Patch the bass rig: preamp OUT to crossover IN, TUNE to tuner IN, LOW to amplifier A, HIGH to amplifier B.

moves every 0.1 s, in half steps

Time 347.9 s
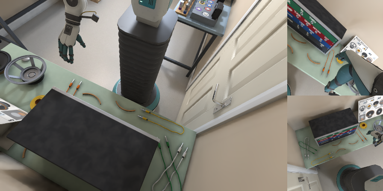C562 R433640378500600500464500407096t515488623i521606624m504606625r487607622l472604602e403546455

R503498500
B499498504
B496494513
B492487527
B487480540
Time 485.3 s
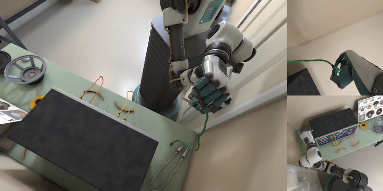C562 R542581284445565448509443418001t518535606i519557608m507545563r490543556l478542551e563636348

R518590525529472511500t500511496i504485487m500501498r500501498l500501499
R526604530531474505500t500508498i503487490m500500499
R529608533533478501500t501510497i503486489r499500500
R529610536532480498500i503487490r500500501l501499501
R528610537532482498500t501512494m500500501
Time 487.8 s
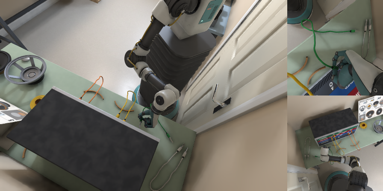C562 R517683307421561493558571461001t516535607i526555606m507546562r489544555l478542551e507650386

R404538511529484519500t505510495i495490493
R410532511527486518500
R422520509522490515500t505513493i497487491r500499500
R435514507519492512500t503511495i501489493
R453506505512494508500i502490494
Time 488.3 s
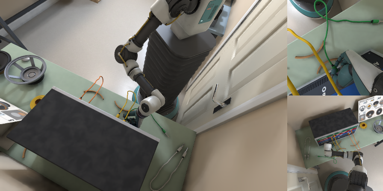C562 R495690309414550496550585484003t520534607i519557607m507546562r490543556l478542551e494642384

R469504504509496505500
R486500503
hold
hold
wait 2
R501498499t500512494
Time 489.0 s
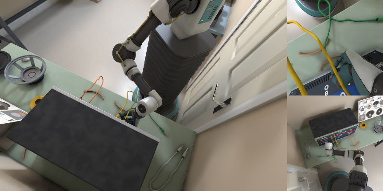C562 R492691310413549496549586487003t520534607i519557607m507546562r490543556l478542551e492640384

R501498496
hold
hold
hold
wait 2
R504496498510498507500
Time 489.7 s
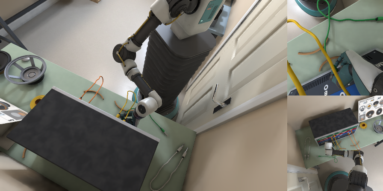C562 R492691309413549496549586487003t520534607i519557607m507546562r490543556l478542551e492640383

R504496496519496512500
R508496494524496515500
R507494496526496516500
R507494496526496516500
R506494497524496515500
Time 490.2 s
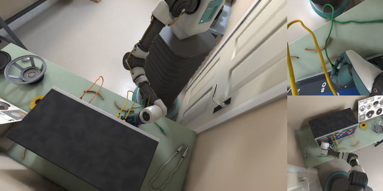C562 R493690308408539502539592506003t520534607i519557607m507546562r490543556l478542551e505647378

R506496497516496509500
R503496500t499512494
R501496501501500501500
hold
hold
hold
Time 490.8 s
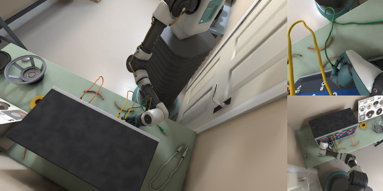C562 R493690308407536503536593512002t519534607i519557607m507546562r490543556l478542551e510648376

hold
hold
R501498499492502503500
R500498494487504505500
R498498493487504505500
R498496490
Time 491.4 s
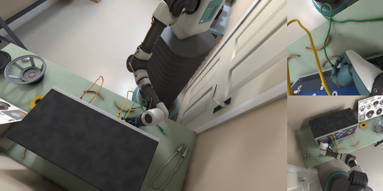C562 R493690307406534503534594505002t519534607i519557607m507546562r490543556l478542551e510649376

R498496487
R500494486
R503494491493490502500
R507494496486480503500
R511494500482472505500
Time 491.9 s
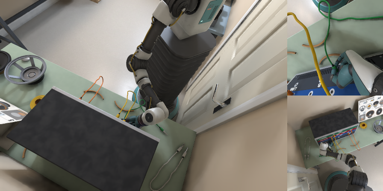C562 R493690304406533494533595502003t519534607i519557607m507546562r490543556l478542551e510649377

R510492498480470503500t500515491i503488492
R510492498480468503500t499514492i502488493r500501500
R504494498483470503500t499512493i502490494
R504496498489480503500
Rt500515491i499488492
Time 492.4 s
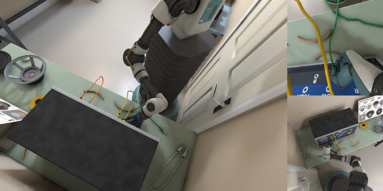C562 R494689303409528471531595497003t518533607i519557607m507546562r490543556l478542551e505649387

Rt501518489i502485490
Rt500514492i502489493
R501498501t500513493i502489494
R501498499
R498498493
